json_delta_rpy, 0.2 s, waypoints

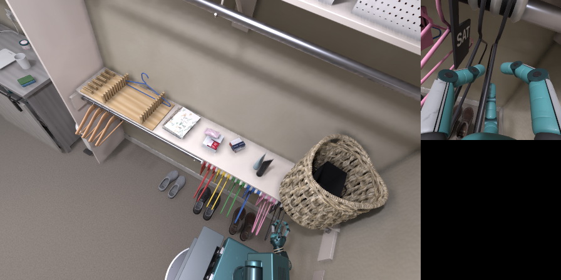R 285 487 819, -4 99 -16, 96 0 -27, 32, tips 0 -20 152, 23 13 152, -23 14 153. Base. Camera -161 -130 2320, -13 54 -83, 90 42 14

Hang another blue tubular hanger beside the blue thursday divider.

{"arm": {"position": {"x": -0.1, "y": -29.7, "z": 4.7}, "rotation": {"roll": 0.1, "pitch": 0.0, "yaw": 0.1}, "thumb": {"thumb_x": 0.0, "thumb_y": 0.1, "thumb_z": -0.5}, "index": {"index_x": 0.0, "index_y": 0.3, "index_z": 0.0}, "middle": {"middle_x": 0.1, "middle_y": -0.5, "middle_z": -0.3}}, "base": {"forward": 0.1, "left": 0.0, "turn_left": 0.0}}
